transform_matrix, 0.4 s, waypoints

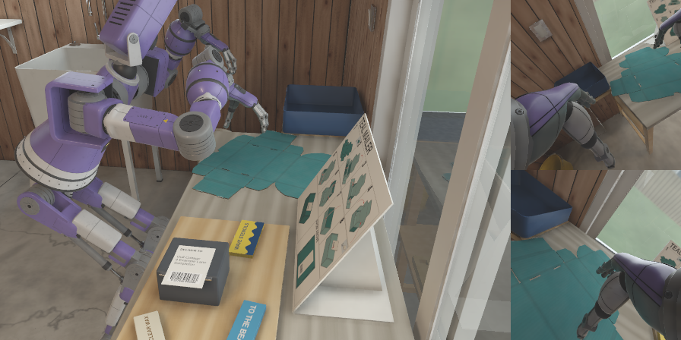R 484 11 131, 0 0 -100, 100 0 0, 96, tips 15 -12 123, 21 106 124, 4 106 125, -13 107 122. L 330 381 198, 0 -14 -99, -100 7 -1, 96, tips 15 12 123, 21 -106 124, 4 -106 125, -13 -107 122. Base. Camera 650 -1244 646, -9 88 -47, 99 11 1
right matrix: 0.001 1.000 0.000 0.484 1.000 -0.001 0.000 0.011 0.000 0.000 -1.000 0.131; gripper: 0.096; thumb: 0.015 -0.012 0.123; index: 0.021 0.106 0.124; middle: 0.004 0.106 0.125; ring: -0.013 0.107 0.122
left matrix: -0.066 -0.998 -0.003 0.330 -0.987 0.066 -0.144 0.381 0.143 -0.007 -0.990 0.198; gripper: 0.096; thumb: 0.015 0.012 0.123; index: 0.021 -0.106 0.124; middle: 0.004 -0.106 0.125; ring: -0.013 -0.107 0.122
base: 0.000 0.000 0.000

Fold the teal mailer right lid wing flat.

right matrix: 0.001 1.000 0.000 0.485 1.000 -0.001 0.000 0.011 0.000 0.000 -1.000 0.131
left matrix: -0.302 -0.950 -0.079 0.426 -0.899 0.312 -0.307 0.266 0.316 -0.022 -0.949 0.182
